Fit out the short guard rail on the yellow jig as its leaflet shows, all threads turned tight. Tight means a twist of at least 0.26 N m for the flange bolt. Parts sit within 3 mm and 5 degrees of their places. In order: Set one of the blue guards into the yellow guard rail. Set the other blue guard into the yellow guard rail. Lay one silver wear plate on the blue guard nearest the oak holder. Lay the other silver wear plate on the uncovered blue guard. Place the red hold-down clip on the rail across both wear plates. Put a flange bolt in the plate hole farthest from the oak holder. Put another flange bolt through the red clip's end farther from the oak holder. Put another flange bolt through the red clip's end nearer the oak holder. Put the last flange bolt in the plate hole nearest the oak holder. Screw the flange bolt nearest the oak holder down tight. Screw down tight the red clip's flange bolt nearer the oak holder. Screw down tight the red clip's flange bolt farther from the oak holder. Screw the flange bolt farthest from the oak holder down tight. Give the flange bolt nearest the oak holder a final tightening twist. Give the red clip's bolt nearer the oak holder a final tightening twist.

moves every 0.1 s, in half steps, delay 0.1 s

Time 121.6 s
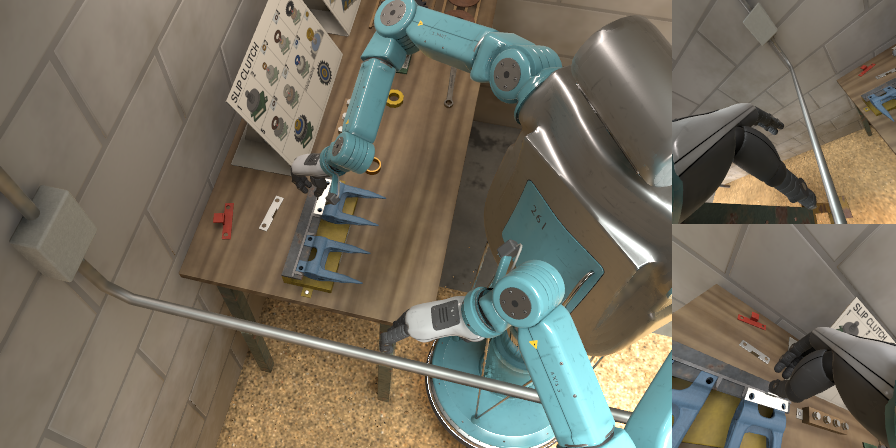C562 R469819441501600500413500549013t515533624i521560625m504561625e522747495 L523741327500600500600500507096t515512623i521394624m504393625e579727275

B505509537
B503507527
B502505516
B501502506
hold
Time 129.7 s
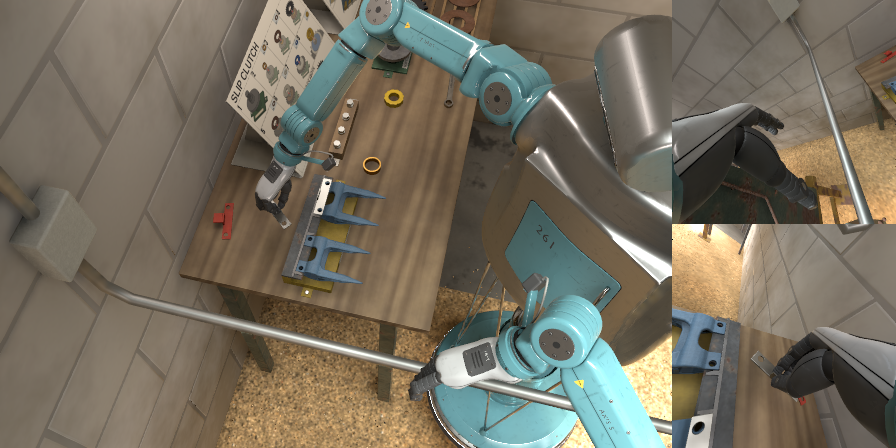C562 R451827439500600500425500434000t515540624i521553625m504552625e514734487 L531741314500600500598500517096t515512623i521394624m504393625e595727267

R510500484500454500500
R510498482500448500500
R512498480500440500500
R514500478500434500500
R514500478500434500500
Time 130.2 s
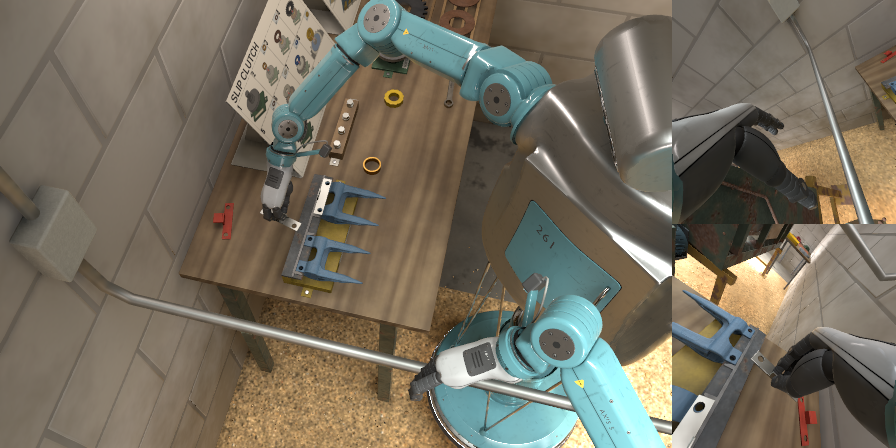C562 R454827434500600500462500408000t515540624i521553625m504552625e513739484 L531741314500600500598500517096t515512623i521394624m504393625e595727267

R512500478500434502500t499509497i500495498m501495498
R512500478500432500500
R514500478500432500500
R514500478500434500500e471522448
R514500480500434500500
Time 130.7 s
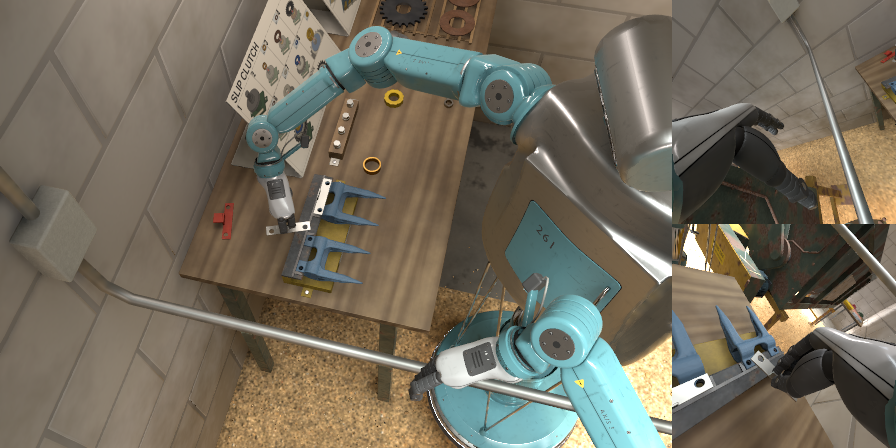C562 R457827428500600499523500403000t515540624i522553625m505552625e507750474 L531741314500600500598500517096t515512623i521394624m504393625e595727267

R514500478502432500500
R516500478502432500500
R514500478502434500500
R514500480500436500500
R514500480500436500500e479498446
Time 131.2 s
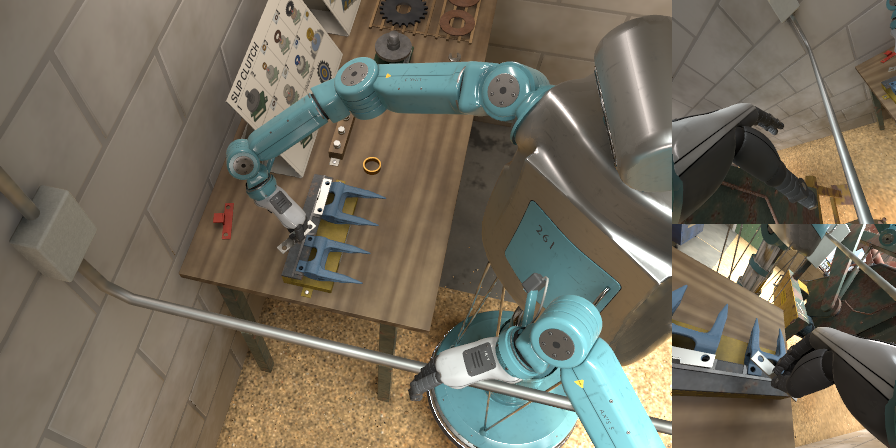C562 R461827422500600500576500435000t515540624i522553625m505552625e500754459 L531741314500600500598500517096t515512623i521394624m504393625e595727267

R512508482502444500500
R508526486502460500500t500509497i499496499
R504538492500478500500
R502534498500490500500
R502522500
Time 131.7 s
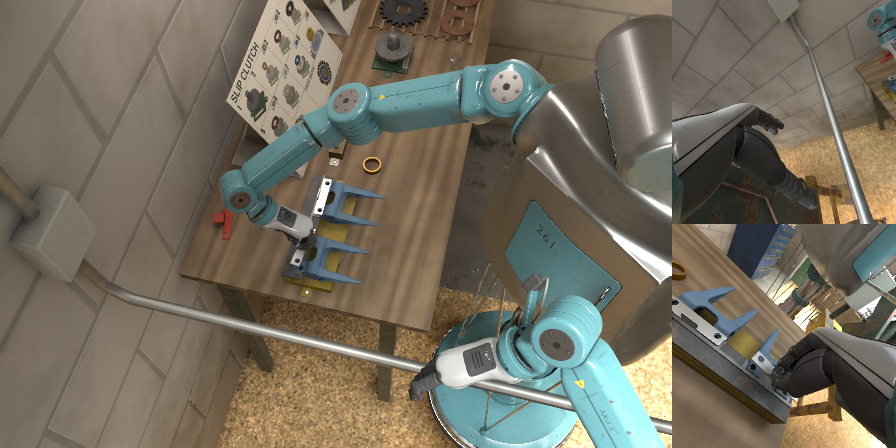C562 R463832418500600500596500473000t515540624i521554625m505552625e497756445 L531741314500600500598500517096t515512623i521394624m504393625e595727267

hold
R500502500
hold
hold
hold
R498502500498496494500
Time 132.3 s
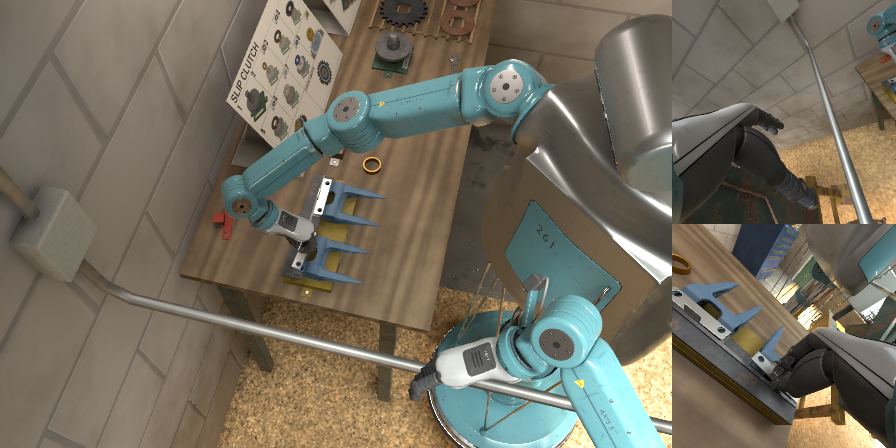C562 R463835418500600500597500475000t515540624i521554625m505552625e497757443 L531741314500600500598500517096t515512623i521394624m504393625e595727267

R496506502496492488500
R498504500496492488500
Re499498416
R502498500500498498500
hold
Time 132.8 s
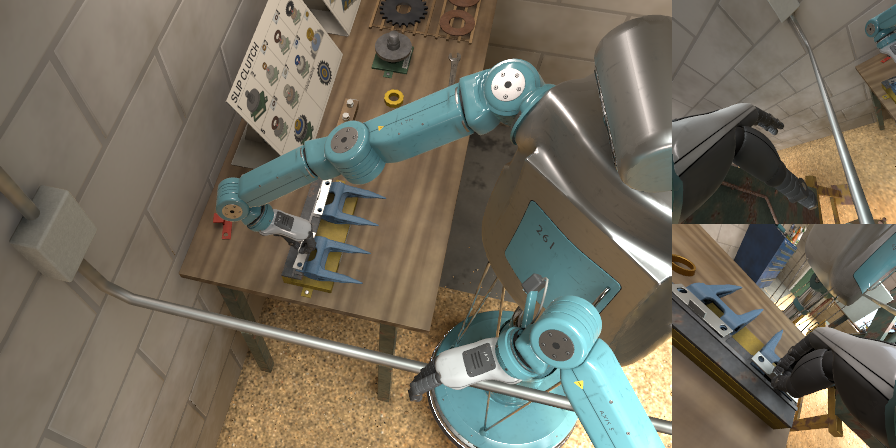C562 R463835418507600497598492479000t515540624i521554625m505552625e496758426 L531741314500600500598500517096t515512623i521394624m504393625e595727267

hold
hold
hold
Re500500482
Re502502468 L500504500
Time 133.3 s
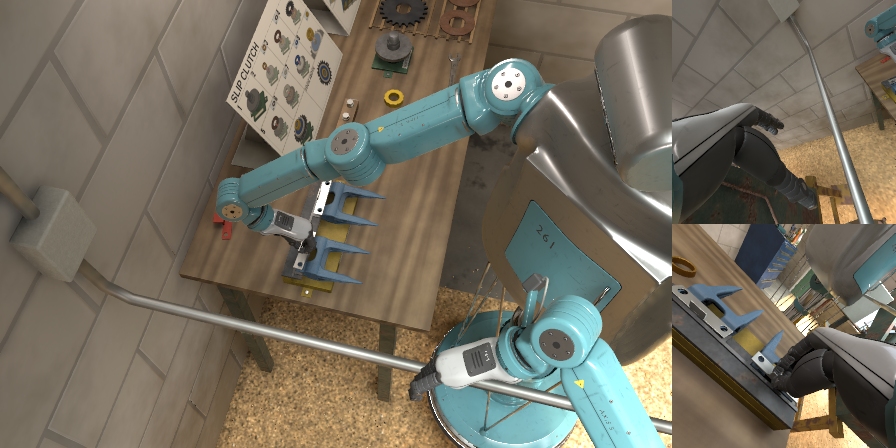C562 R463835418507600497598492480000t515540624i521554625m505552625e496758425 L531741314500600500598500517096t515512623i521394624m504393625e595727267

Re500502470 L500506500
R498500498e498502486 L500508500
Re498504494 L500506500
hold
hold
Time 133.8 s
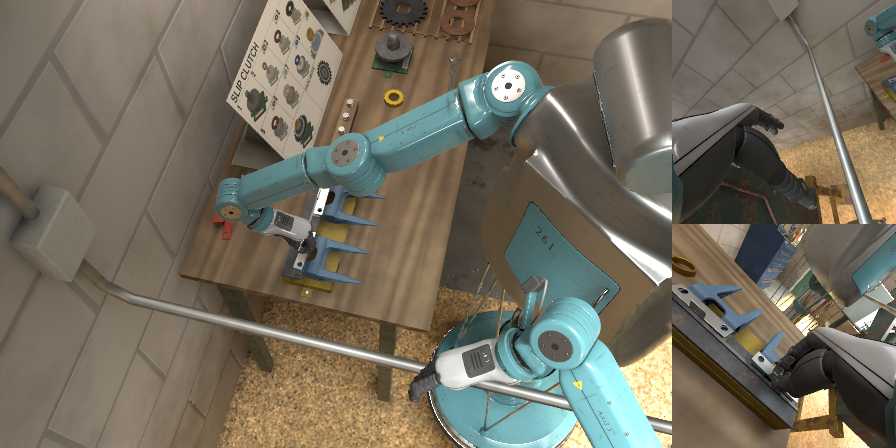C562 R463835418507600497598492480000t515540624i521554625m505552625e496758419 L531743314500600500598500517096t515512623i521394624m504393625e595728267

hold
R500500500500500498500e498502512
Re496502520
hold
R500500500
